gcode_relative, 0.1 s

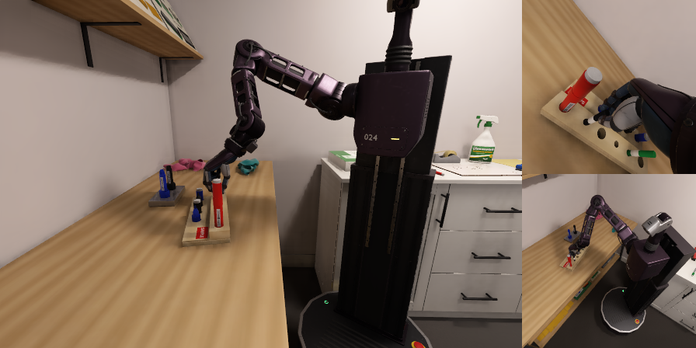R 426 -348 915, 0 0 -100, 73 -68 0, 6, tips 12 28 105, 20 48 106, 5 48 105, -8 34 52, -18 34 47. Base. Camera 873 139 1146, -77 -58 -27, -60 80 0

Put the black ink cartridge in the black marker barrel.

G91 G1 X-1.2 Y-5.7 Z12.8 A-0.1 B0.0 C-0.9 S0.0
